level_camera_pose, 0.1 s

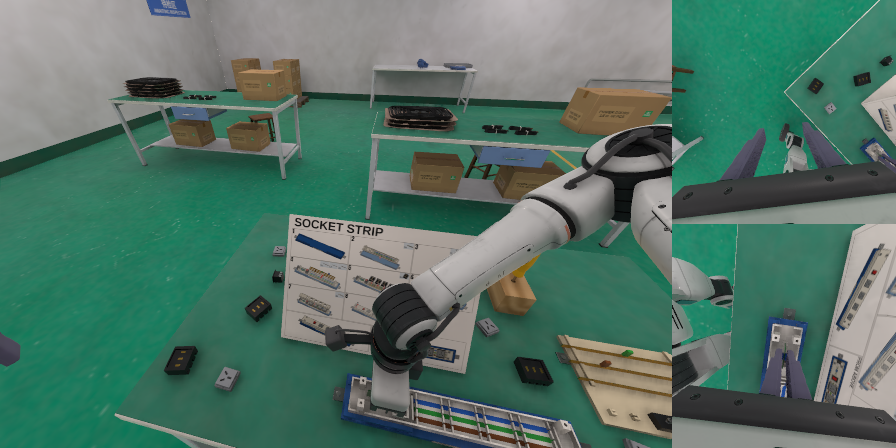R 80 533 173, -1 100 0, 19 0 98, 8. L -397 280 104, 0 100 0, 72 0 69, 68. Base. Camera 1387, 0 61 79, 100 0 0
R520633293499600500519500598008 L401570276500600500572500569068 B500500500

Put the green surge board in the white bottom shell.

R520634293494600501519500598000
